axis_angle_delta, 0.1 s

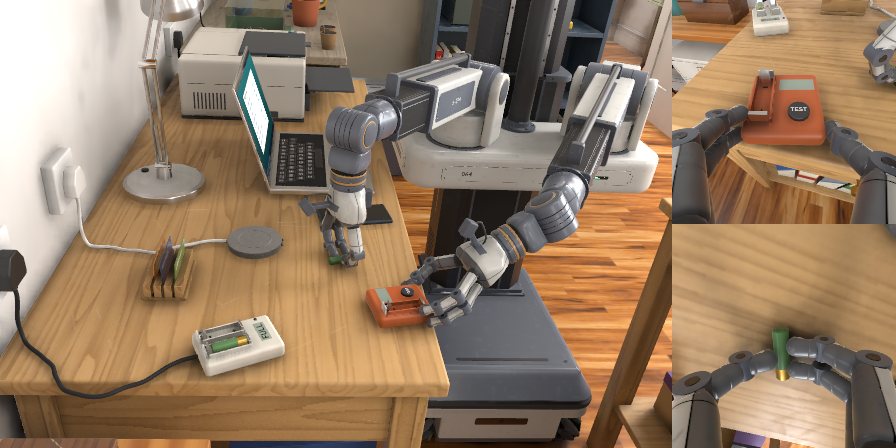R 481 -463 744, 1 -1 -100, -93 -38 0, 7, tips 0 -14 130, 12 10 131, -12 10 131. L 611 -344 759, 22 -83 -51, -97 -21 -8, 72, tips 0 46 145, 12 -41 146, -12 -46 147. Camera 1393 -545 1343, -86 6 -50, 4 100 5

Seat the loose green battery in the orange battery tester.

right position: 0.0 0.0 -0.1; gripper: 0.0; thumb: 0.0 2.0 -1.5; index: 0.0 -1.7 -1.1; middle: 0.0 -1.7 -1.0
left position: 0.0 0.0 0.0; rotation: 0.32 0.95 -0.04 0.1; gripper: 5.8; thumb: 0.0 -0.6 0.0; index: 0.0 0.2 0.0; middle: 0.0 0.9 0.0
